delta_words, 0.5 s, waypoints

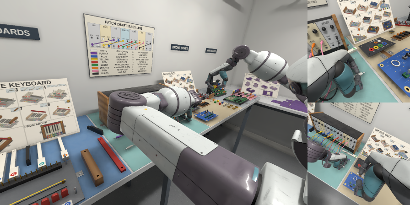R 421 216 871, 2 96 -27, -70 21 68, 8, tips 24 38 133, 26 78 135, 9 54 93. L 259 452 858, 32 94 14, 50 -4 -86, 0, tips 25 -45 131, 28 -70 133, 9 -54 84. Base. Camera 450, 3 36 93, 100 -7 0

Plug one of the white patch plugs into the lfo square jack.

R right 0 close 1t500500500i500500500m500499499 L down 2t500499500i500501500m500499498 B500500500
